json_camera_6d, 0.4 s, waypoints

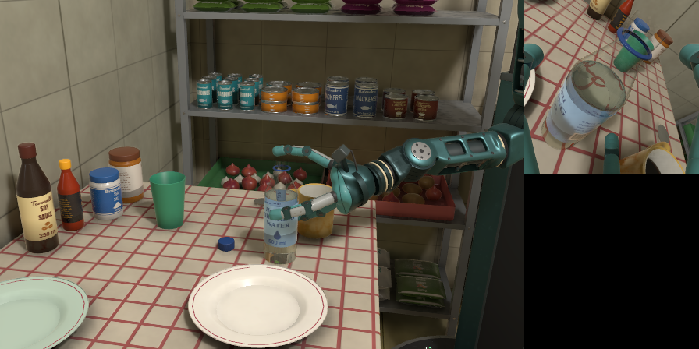R 42 35 938, -95 14 28, 20 -40 89, 142, tips 0 -79 153, 69 40 153, -68 39 153. Camera 496, 1 -93 -36
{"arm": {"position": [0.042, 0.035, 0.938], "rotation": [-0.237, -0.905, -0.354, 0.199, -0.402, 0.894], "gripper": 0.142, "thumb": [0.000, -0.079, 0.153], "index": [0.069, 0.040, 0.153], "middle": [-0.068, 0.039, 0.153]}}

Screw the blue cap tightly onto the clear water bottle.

{"arm": {"position": [0.049, -0.050, 0.905], "rotation": [-0.014, -0.816, -0.578, 0.212, -0.567, 0.796], "gripper": 0.109, "thumb": [0.000, -0.066, 0.153], "index": [0.052, 0.030, 0.153], "middle": [-0.051, 0.029, 0.153]}}
